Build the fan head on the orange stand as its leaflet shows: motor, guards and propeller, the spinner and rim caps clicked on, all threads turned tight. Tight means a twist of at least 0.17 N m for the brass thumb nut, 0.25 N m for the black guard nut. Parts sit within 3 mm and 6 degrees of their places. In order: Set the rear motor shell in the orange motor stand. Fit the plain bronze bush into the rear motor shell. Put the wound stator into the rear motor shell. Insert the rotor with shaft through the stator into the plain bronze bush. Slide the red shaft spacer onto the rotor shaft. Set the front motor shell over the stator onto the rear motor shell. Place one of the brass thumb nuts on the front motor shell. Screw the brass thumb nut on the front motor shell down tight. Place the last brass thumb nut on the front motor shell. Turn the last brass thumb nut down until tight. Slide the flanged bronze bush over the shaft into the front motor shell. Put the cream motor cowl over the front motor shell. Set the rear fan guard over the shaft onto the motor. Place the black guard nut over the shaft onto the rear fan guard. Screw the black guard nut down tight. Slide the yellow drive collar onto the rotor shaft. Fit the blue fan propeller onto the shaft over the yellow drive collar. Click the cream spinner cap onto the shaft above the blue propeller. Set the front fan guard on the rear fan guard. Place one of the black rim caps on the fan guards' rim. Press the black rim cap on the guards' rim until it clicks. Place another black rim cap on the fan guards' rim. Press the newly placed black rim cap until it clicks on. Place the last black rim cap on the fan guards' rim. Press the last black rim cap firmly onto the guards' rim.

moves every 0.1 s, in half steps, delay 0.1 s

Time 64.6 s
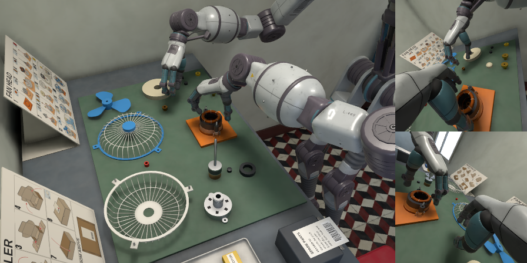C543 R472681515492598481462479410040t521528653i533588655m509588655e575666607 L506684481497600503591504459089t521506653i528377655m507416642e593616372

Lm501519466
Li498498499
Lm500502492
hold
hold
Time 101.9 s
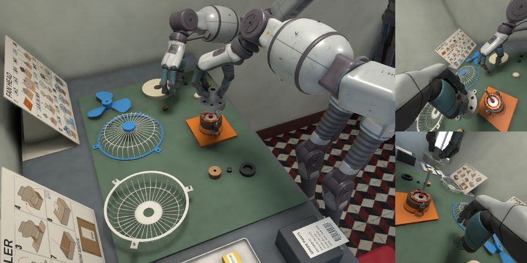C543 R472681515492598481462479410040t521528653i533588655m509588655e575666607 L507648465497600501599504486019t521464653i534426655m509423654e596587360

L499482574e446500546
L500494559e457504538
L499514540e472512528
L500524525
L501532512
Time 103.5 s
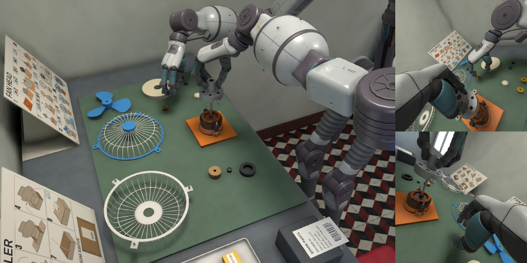C543 R472681515492598481462479410040t521528653i533588655m509588655e575666607 L506655482497600502599504488019t521464653i534426655m509423654e583595372

L501552498e506526501
L501560498e508530502
L501558498e510532503
L498546499e508526502
L500536500e506520501
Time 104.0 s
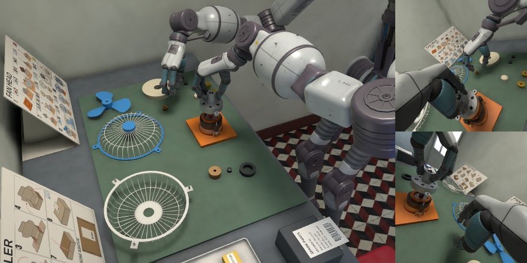C543 R472681515492598481462479410040t521528653i533588655m509588655e575666607 L506668482497600502599503489019t521464653i534426655m509423654e584601373

L502528501e506516501
Le504508500
L498502499
L500500500
hold
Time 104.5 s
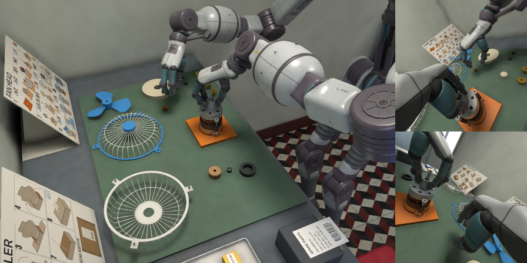C543 R472681515492598481462479410040t521528653i533588655m509588655e575666607 L506673482497600502599504489019t521464653i534426655m509423654e585605374

L500500500
L499504497t503482495
L499512497502502501500
L501516498
L502516501
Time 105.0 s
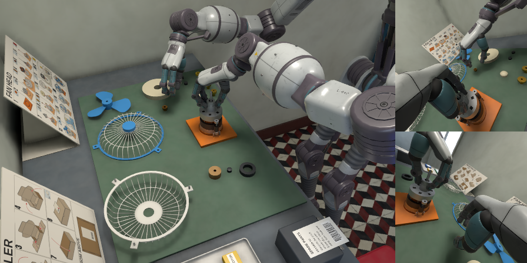C543 R472681515492598481462479410040t521528653i533588655m509588655e575666607 L506675482496600503599504488019t521464653i534426655m509423654e586605374

L500510500
hold
hold
hold
L500506500498500499500
L500512500
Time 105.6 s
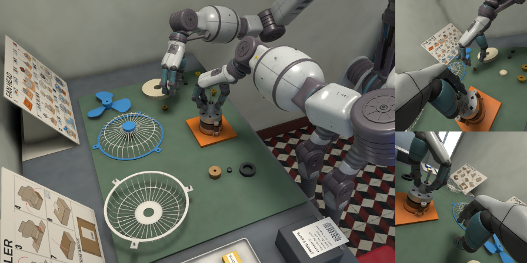C543 R472681515492598481462479410040t521528653i533588655m509588655e575666607 L506677482496600503599504488019t522464653i534426655m509423654e586607374

L499512502
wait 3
Lt502491498i499505499m500504499
Lt500501500i500501500m500501500
Li500499500m500499500
hold
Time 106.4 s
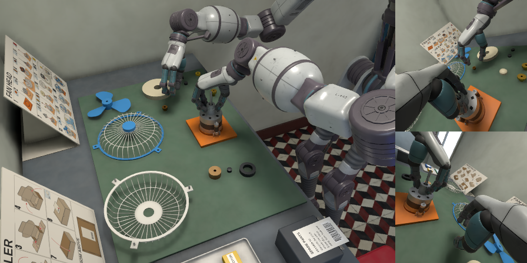C543 R472681515492598481462479410040t521528653i533588655m509588655e575666607 L506678482497600502599504488022t521466653i534425655m509423654e586608374

Lt500500499i500499500m500499500
Lt500501500i500499500m500499500
Lt500505500i500494500m500495500
Lt500509500i500487499m500490500
Lt500509500i499486499m500488500
Lt500505500m500493500
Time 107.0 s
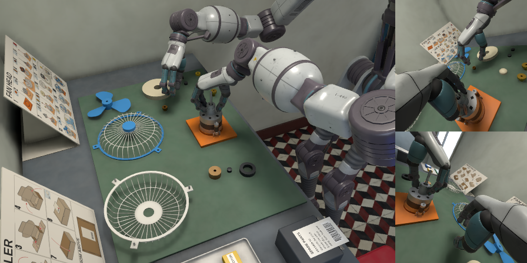C543 R472681515492598481462479410040t521528653i533588655m509588655e575666607 L506679482497600502599504488033t521471653i534419655m509417654e586608374

Lt500500501i500497500
Lt500499500
hold
Lt500499500
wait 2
Rt500499500i500502500m500499499
Rt500490502i498513502m499489493
Rt499476502i495524502m498471472
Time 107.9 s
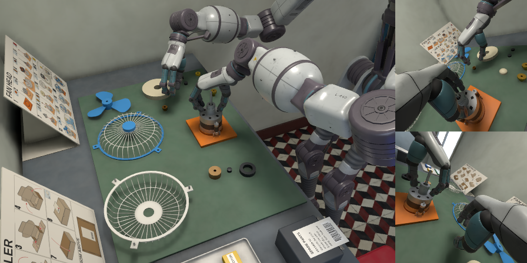C543 R472681515492598481462479410040t521528653i533588655m509588654e575666607 L506679482497600502599504488044t521474653i534410654m509410654e586608374

Rt500469500i493530500m499470455
Rt500469497i491525497m501482455
Ri493518496m501494472
Rm501497487
Rm500498492
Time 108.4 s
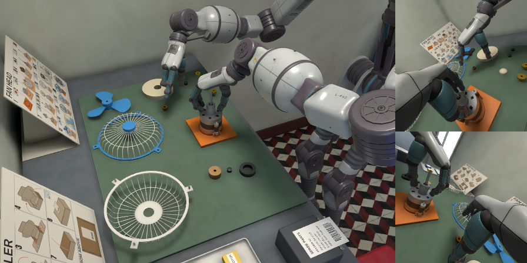C543 R472681515492598481462479410081t521489653i523626654m508556601e575666607 L506679482497600502599504488044t521474653i534410654m509410654e586608374

Rm500500494
hold
hold
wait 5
R512498511503504499500t500505501i499498500 L500482500e495484497
R526496523504508497500t500509501i499495501 L501462498e492472494
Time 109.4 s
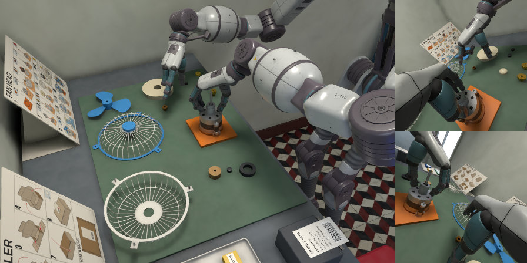C543 R472681515492598481462479410084t521487652i522628653m508555593e575666607 L506679482497600502599504488044t521474653i534410654m509410654e586608374

R538494534506512497500t500511501i499493501 L501434494e494458486
R543494539506514497500t500511500i500494499 L508422486e502454479
R545494540506514497500t500510500i500494499 L512422456500502504500e528452456
R545496540507514495500t500511500 L520446424501502507500e559462436
R546498538507514495500t500511500i500494499 L528486401500502509500e587482426
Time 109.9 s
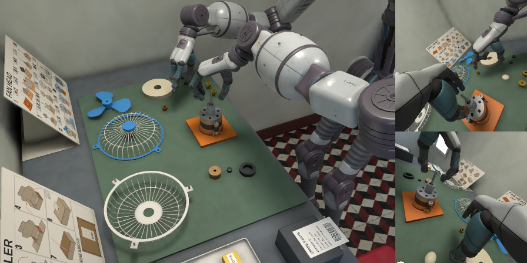C543 R480680524492599486452484414062t521502653i521614655m508555593e584665614 L507663478495600502599505487044t521474653i534410654m509410654e587598369

R546494538507516495500t500511500i500492500 L527512394502502510500e599496428
R545494540507516495500t500511500i500490500 L528536397502504510500e605506436
R544498541507514495500t500510500i500490500 L528550401500502509500e604512445
R542496540507514495500t500509500i500489500 L526554405500502509500e601512454
R544498541508514493500t500508500i500489500 L524556408502502510500e598512461
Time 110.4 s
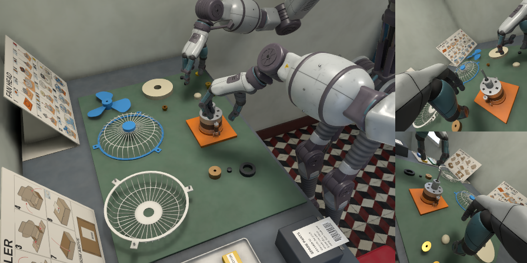C543 R492679534495600493441491420039t521519653i521602655m508555593e596665622 L515666453487599503598514485044t521474653i534410654m509410654e612597353

R544500541508516493500t500502500i500494500 L523564415501502507500
R543500539507514495500t501507499i501491499m500500499 L520558424501502507500
R537504533506512494500t500498500i500498500m500500501 L513544446
R529508527505510496500t500501500i500497500m500500501e536498505 L510536464501500503500
R517506516t500505499i501493499m501500500e521502500 L504520484
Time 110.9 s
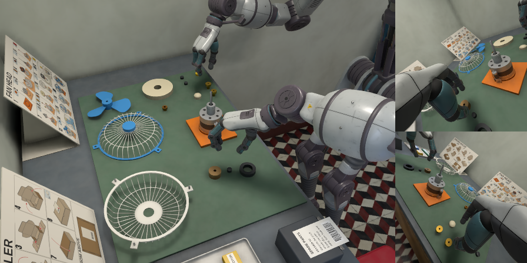C543 R503679545499600499431498428024t522527653i522589654m508554592e607663627 L520680433480598504597520483044t521474653i534410654m509410654e633600346

Rt502519496i503480496m500500496e507500499
R500502500501500498500t500501500i500500501m499500500
Ri499507501m500500501
R500502500 L500502500500500500500
Rm500500501
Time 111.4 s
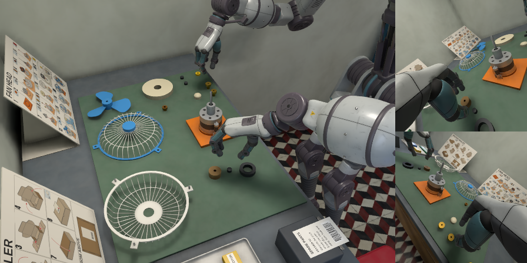C543 R505680547500600500429500430017t522532652i523584655m508554592e610663627 L521683431480598504596521484044t521474653i534410654m509410654e635601346

hold
hold
R500514500
R500528500
R502546501
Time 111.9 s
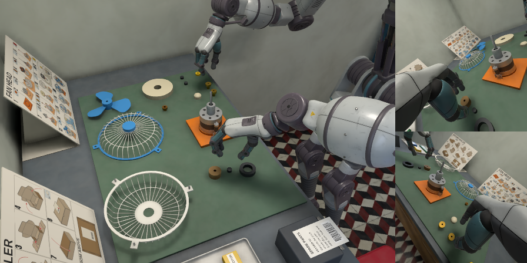C543 R505682547500600500429500430023t521528653i522588654m508554593e610663627 L521683431480598504596521484044t521474653i534410654m509410654e635601346

R502552501
R502552501
R500546500
R500538500e516510488
R500530500
